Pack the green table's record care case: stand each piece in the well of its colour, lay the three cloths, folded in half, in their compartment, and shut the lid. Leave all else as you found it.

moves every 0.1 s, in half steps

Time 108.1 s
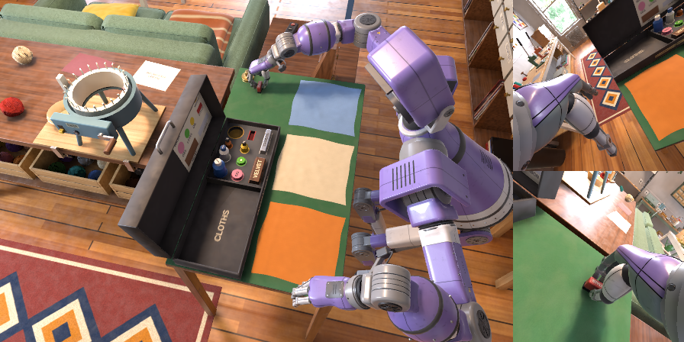C557 R492768527500600500402500519018t515531625i524565625m506563625r490540566e590713534 L530723305500600500598500482096t515512623i521394624m504394625r487393622e606725289

Rt500505500i500496500m500495500
Rt500501500i500496501m500497500
Ri500495500m500500499
Rt500506499i500499500m500498499
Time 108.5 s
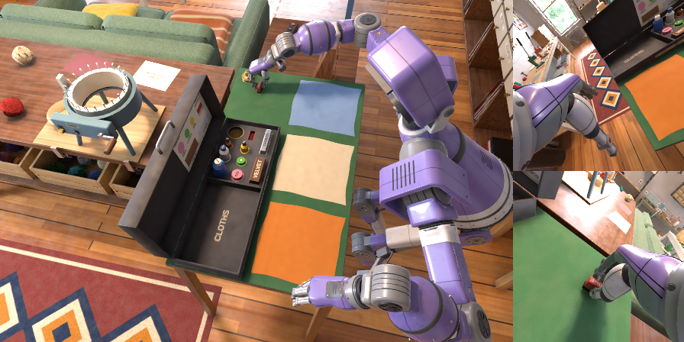C557 R492768527500600500402500519014t515532625i524561626m506561626r490540566e590713534 L530723305500600500598500482096t515512623i521394624m504394625r487393622e606725289

Rt501512496i499498498m500495498r500500498
Rt501517495i499497498m500493498r500500497
Ri499495498m499492497
Ri499494498r500500497
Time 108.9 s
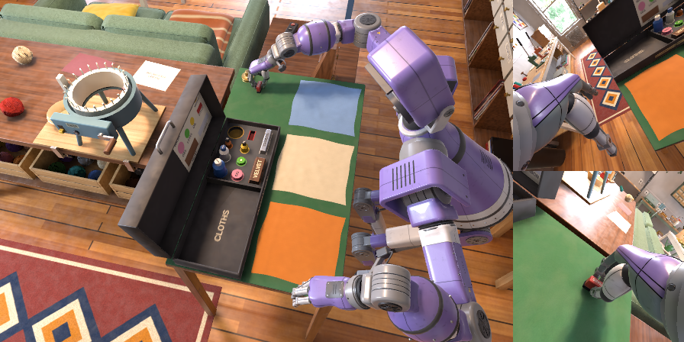C557 R492768527500600500402500519012t515535625i524562625m507561626r490540564e590713534 L530723305500600500598500482096t515512623i521394624m504394625r487393622e606725289

Rt501513496r500500497
hold
Ri499494498r500500497
hold
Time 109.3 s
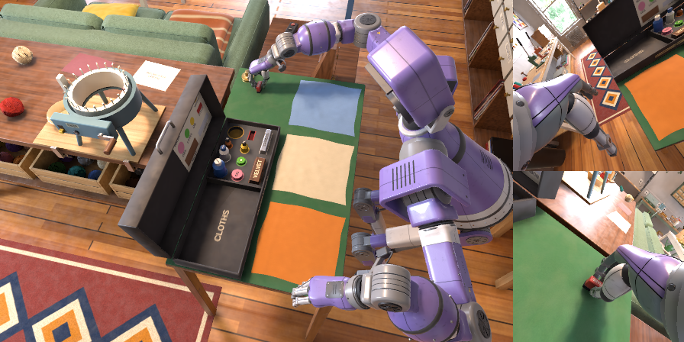C557 R492768527500600500402500519011t515535625i524562625m506561626r490540560e590713534 L530723305500600500598500482096t515512623i521394624m504394625r487393622e606725289

R500498500r500501497
R500490500
R500478500
R500462500r500501498
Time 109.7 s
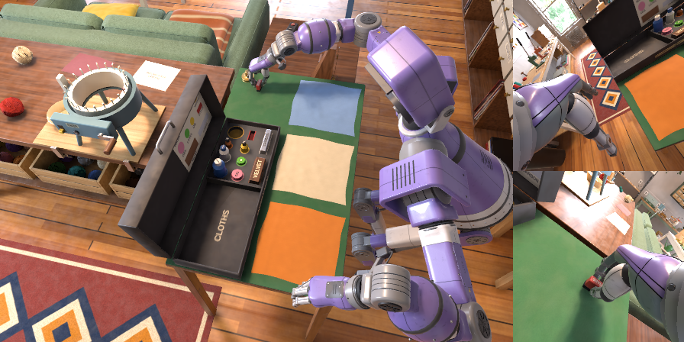C557 R492765527500600500402500519011t515535625i524562625m506561626r490541557e590712534 L530723305500600500598500482096t515512623i521394624m504394625r487393622e606725289

R501450498
R498436490
R497432477r500502499
R494452449500502500500e487478494
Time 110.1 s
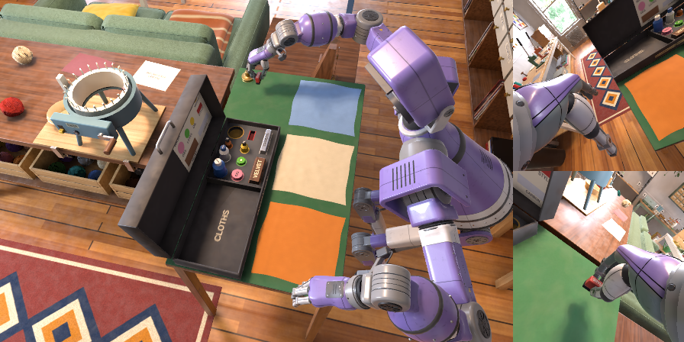C557 R492752523500600500402500519011t515535625i524562625m506561626r490543556e589709534 L530723305500600500598500482096t515512623i521394624m504394625r487393622e606725289

R491474422e478480490
R489492410500502500500
R487498405
R489500406498502499500
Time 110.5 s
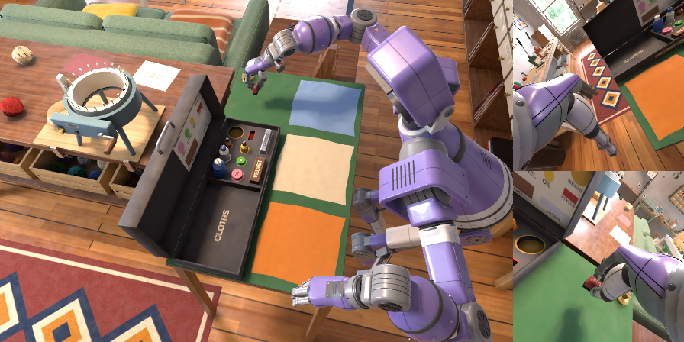C557 R489750504500600500402500520011t515535625i524562625m506561626r490544555e583706531 L530723305500600500598500482096t515512623i521394624m504394625r487393622e606725289

R490500404
R488500407500502500500
R487500405500502500500
R489500406500502500500
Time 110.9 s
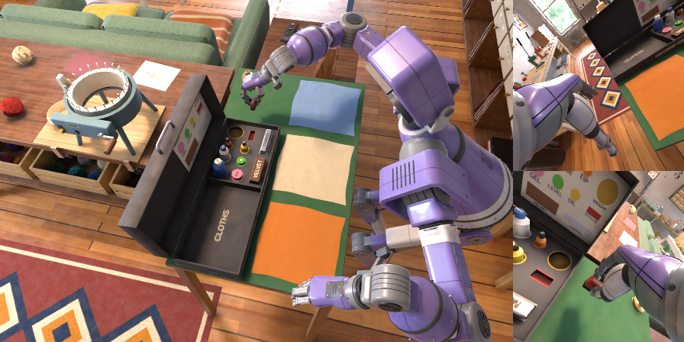C557 R487750485500600500402500522011t515535625i524562625m506561626r490544555e573706525 L530723305500600500598500482096t515512623i521394624m504394625r487393622e606725289

R490500404500502500500e446490459
R489500410e450488459
R489502421500502500500
R492514438t500513496
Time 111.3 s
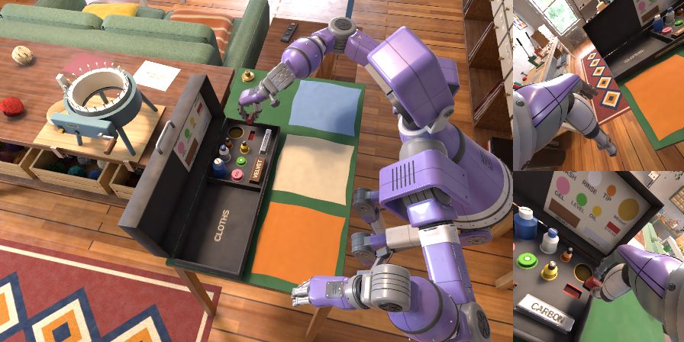C557 R485750467500600500403500523011t515535625i524562625m506561626r490544555e563704517 L530723305500600500598500482096t515512623i521394624m504394625r487393622e606725289

R495530452
R497538472
R498538490
R500532500499500502500
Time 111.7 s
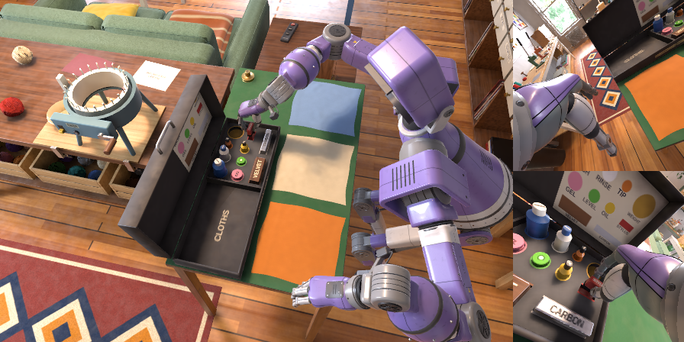C557 R484758462500600500403500523011t515535625i524562625m506561626r490544555e559707513 L530723305500600500598500482096t515512623i521394624m504394625r487393622e606725289

R502522501
R500512500
hold
hold
hold
